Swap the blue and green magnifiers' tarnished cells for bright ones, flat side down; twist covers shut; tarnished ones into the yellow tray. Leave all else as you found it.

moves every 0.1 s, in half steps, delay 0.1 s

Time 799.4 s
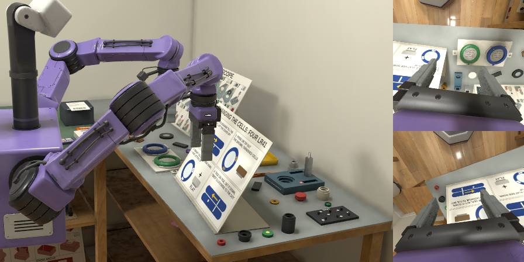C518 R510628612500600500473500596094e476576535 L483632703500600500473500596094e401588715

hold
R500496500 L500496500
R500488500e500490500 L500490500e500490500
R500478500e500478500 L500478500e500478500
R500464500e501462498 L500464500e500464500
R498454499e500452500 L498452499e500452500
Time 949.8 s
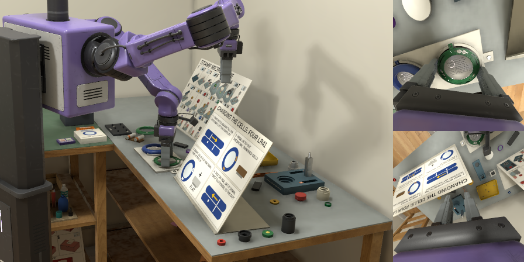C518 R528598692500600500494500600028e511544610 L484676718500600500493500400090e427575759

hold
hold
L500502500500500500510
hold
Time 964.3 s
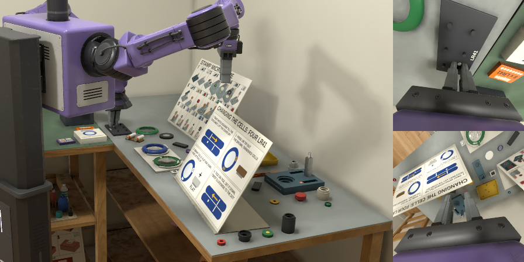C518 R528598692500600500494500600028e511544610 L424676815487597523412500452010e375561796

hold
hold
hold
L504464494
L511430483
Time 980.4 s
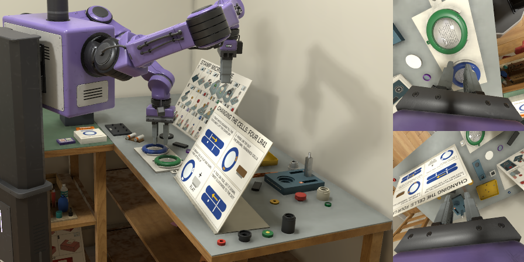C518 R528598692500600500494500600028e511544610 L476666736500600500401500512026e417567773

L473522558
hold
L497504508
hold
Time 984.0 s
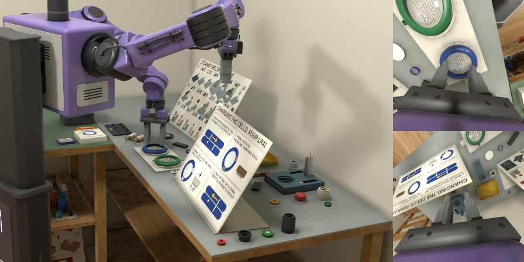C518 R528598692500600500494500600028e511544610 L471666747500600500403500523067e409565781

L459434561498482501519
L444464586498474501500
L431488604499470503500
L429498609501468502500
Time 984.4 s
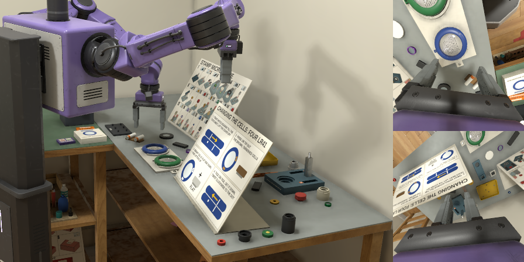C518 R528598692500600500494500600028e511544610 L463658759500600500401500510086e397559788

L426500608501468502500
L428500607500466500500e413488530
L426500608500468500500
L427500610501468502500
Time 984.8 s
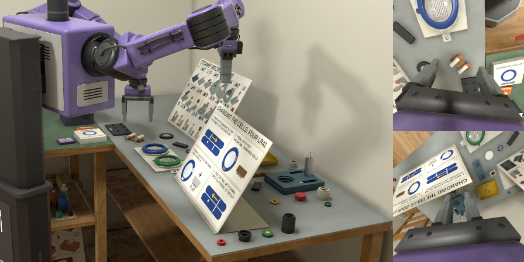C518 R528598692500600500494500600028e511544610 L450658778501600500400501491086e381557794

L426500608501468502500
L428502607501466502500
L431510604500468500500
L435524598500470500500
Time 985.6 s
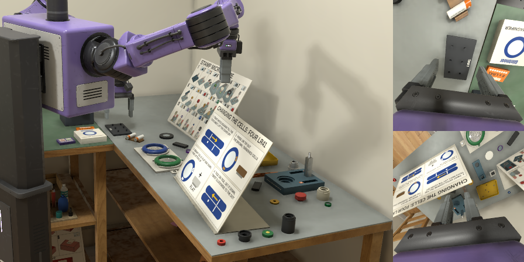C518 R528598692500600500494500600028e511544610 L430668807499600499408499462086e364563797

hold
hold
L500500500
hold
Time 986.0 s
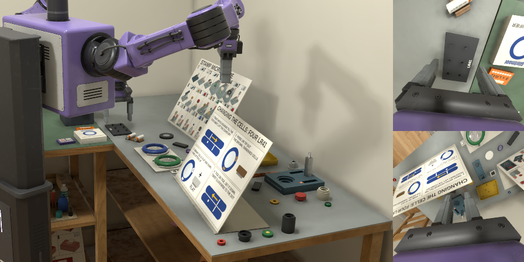C518 R528598692500600500494500600028e511544610 L430669807500600500408500461086e364564797

L503504501
L502516499
L502530499500498500500
L502538499
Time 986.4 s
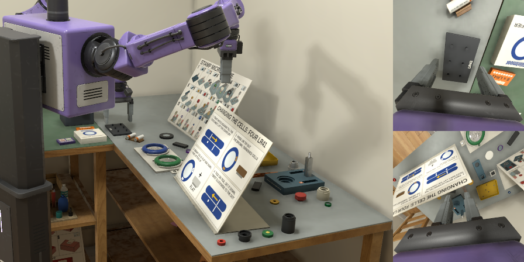C518 R528598692500600500494500600028e511544610 L431672807500600500408500460086e365565797

L503540501
L502534499
L500528500
hold
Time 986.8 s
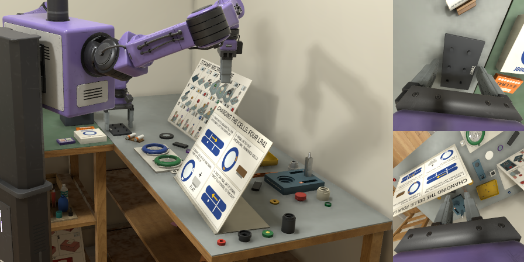C518 R528598692500600500494500600028e511544610 L431678807500600500408500460086e368569797

hold
hold
L500500500500500500478
hold
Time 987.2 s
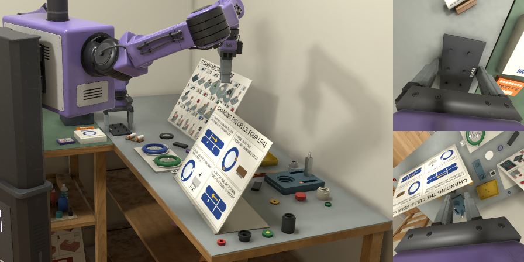C518 R528598692500600500494500600028e511544610 L431679807500600500408500460075e368569797

hold
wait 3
L500480500
L500454500
L501416502
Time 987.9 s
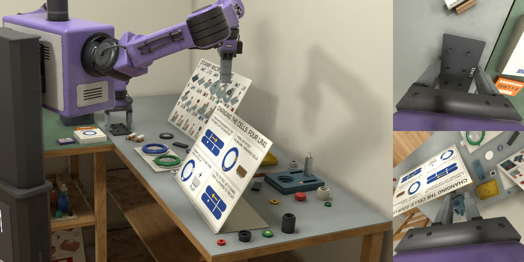C518 R528598692500600500494500600028e511544610 L431677807500600500408500460075e367567797

L500388500
L499370498
L499364498
L499364498
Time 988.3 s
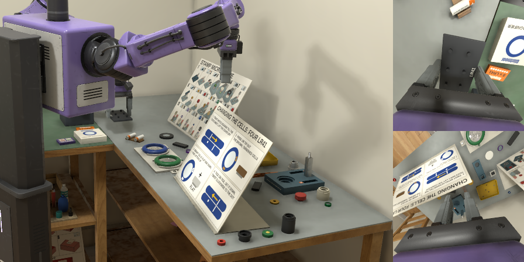C518 R528598692500600500494500600028e511544610 L431659808501600500408501460075e360557796

L500364500
L500364500
L500364500
L499364498
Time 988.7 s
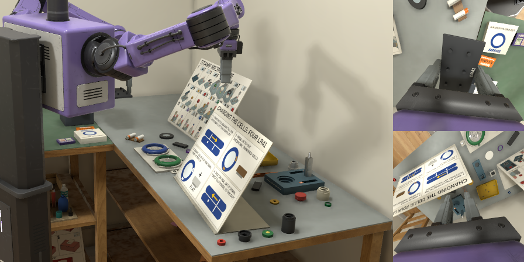C518 R528598692500600500494500600028e511544610 L431635808501600500408501460075e353548793

L499362498
L500362500
L502370499
L502408499
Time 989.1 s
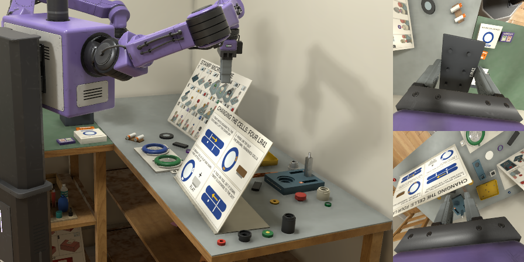C518 R528598692500600500494500600028e511544610 L431612808500600500408500460075e350540789

hold
L500484500
hold
hold
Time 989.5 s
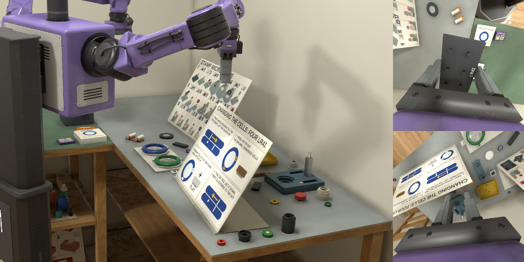C518 R528598692500600500494500600028e511544610 L431603807500600500408500460075e350538787

hold
L499500498
B500500499
B500500496
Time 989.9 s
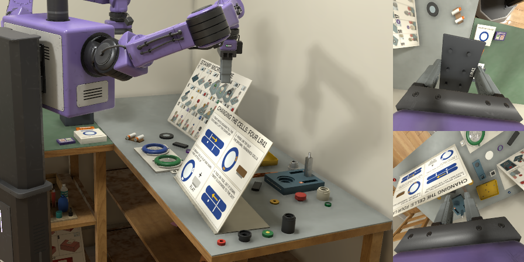C518 R528598692500600500494500600028e511544610 L431603807500600500408500460075e350538787

B500500491
B500500485
B500500479
R501500497 B500500474
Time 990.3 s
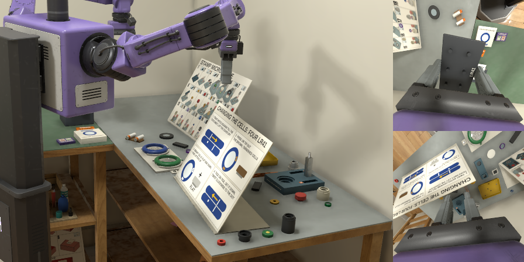C518 R529598687500600500498500600028e509544605 L436604806500600500407500463075e355538789

L502498499 B500500470
L502498499 B500500465
R499500498 B500500460
B500500456
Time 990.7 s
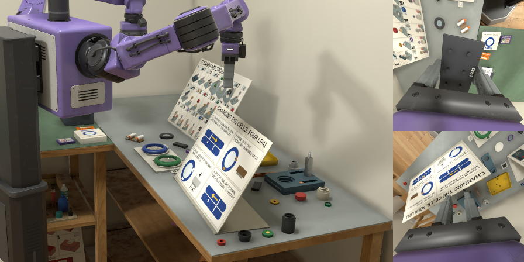C518 R530598673500600500508500600028e502544594 L450604801500600500404500473075e367538793

B500500452
B500500447
B500500443
R499500498 L502498499 B500500439
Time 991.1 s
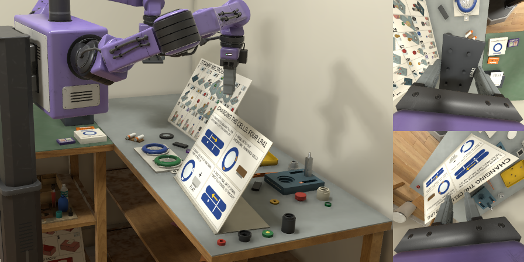C518 R529598656500600500521500598028e493544583 L466604793500600500401500486075e380538795

B500500435
B500500431
R500500497 B500500429
B500500426
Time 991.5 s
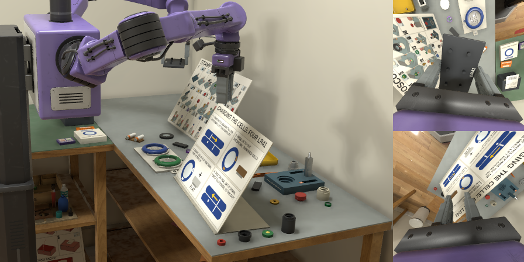C518 R523598627500600500541500591028e469545562 L492603774500600500400500508075e411538795

L498500499 B500500423
R498498499500502500500 B500500420
B500500418
B500500416
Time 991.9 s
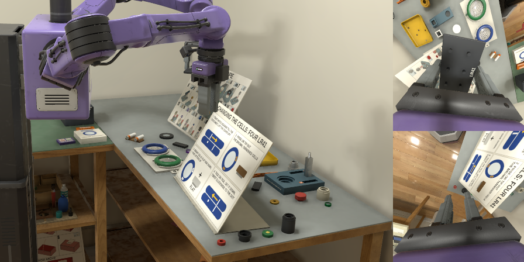C518 R509598598500600500562500579028e442545548 L513604749500600500405500530075e439538788

L500498500500502500500 B500500414
B500500412
B500500411
L498498499 B500500411
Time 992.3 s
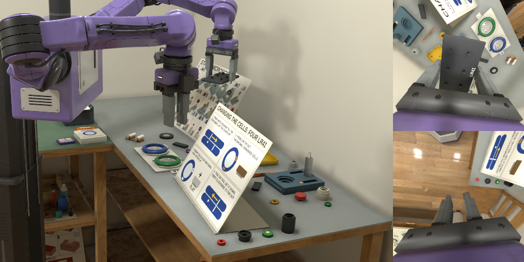C518 R488598572500600500580500560028e410545540 L530604717500600500416500554075e468538773

B500500410
B500500409
B500500409
B500500410
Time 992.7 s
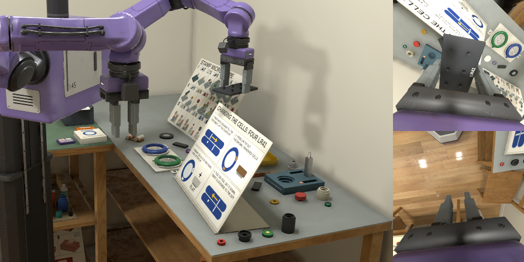C518 R459598551500600500593500537028e375545540 L537603680500600500433500574075e492538750

B500500411
B500500412
B500500413
B500500415
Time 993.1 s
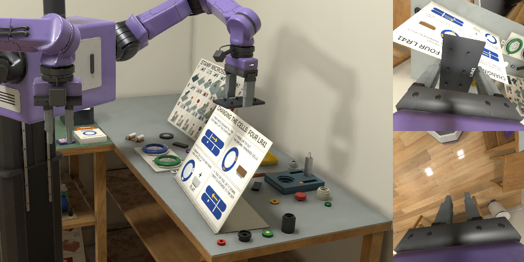C518 R426598539500600500599500513028e343545550 L535603643500600500454500589075e509538723

B500500416
B500500418
B500500421
B500500424
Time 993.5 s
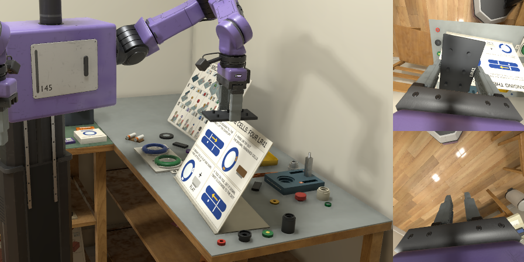C518 R394598535500600500599500489028e316545565 L525603611500600500477500597075e519538694

B500500427
R501500502 B500500430
B500500433
B500500437
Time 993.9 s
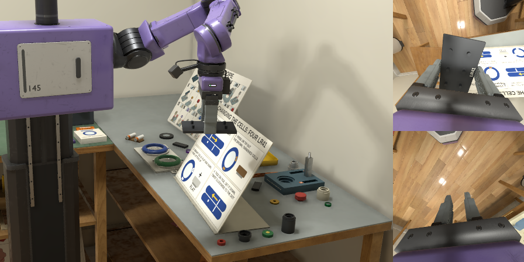C518 R366598538500600500595500468028e296545584 L510603586500600500497500600075e521538668

B500500441
B500500445
B500500449
L502500501 B500500453
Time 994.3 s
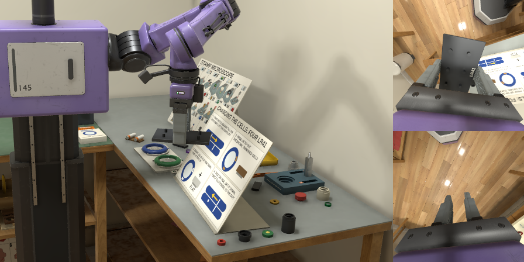C518 R345598545500600500588500453028e283545601 L494603568500600500514500599075e519538647

B500500458
B500500462
B500500467
R503500499 L501498503 B500500472
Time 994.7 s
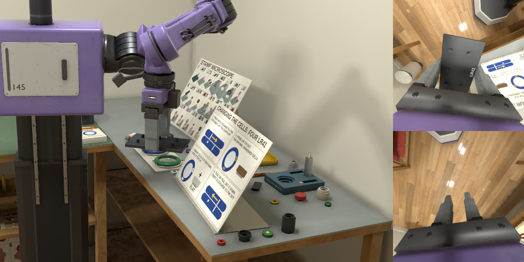C518 R331598551500600500582500443028e276545615 L482604557500600500525500597075e516538633

L501498503500498500500 B500500477
R503500499500498500500 B500500482
L503500502 B500500487
B500500493
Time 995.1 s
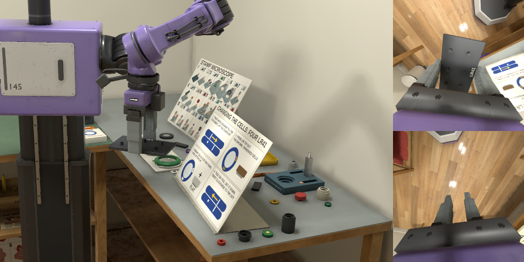C518 R325598555500600500580500439028e274544621 L476603553500600500529500596075e514538627

B502500499
B508500510
B520501524
R503500495 B533501540
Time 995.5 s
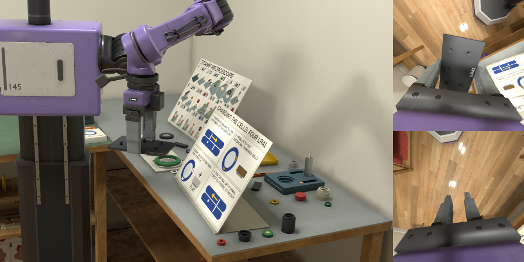C518 R328597551500600500581500442028e275545614 L479603553500600500527500596075e515538627

R507502488 L505504491 B545502552
L506506490 B553503563
B559504571
L506500502 B563505574
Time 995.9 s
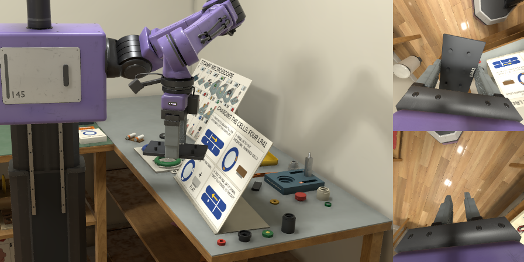C518 R354598518500600500590500457028e291544573 L503604547500600500509500600075e525538628

B564505574
B562504571
B557504564
B549503557
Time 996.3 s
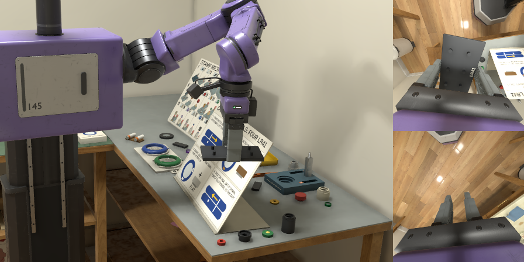C518 R393598488500600501597500477028e319544528 L532604547500600500488500599075e536538631

B539502545
L495496506 B527501530
B514501516
R490498507 L491494501
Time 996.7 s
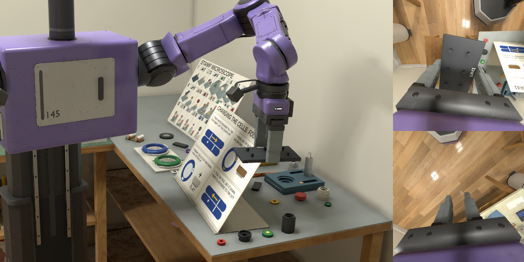C518 R413598476499600501599501486028e335544509 L545604549499600500479499598075e541538632

L491494501
hold
hold
hold
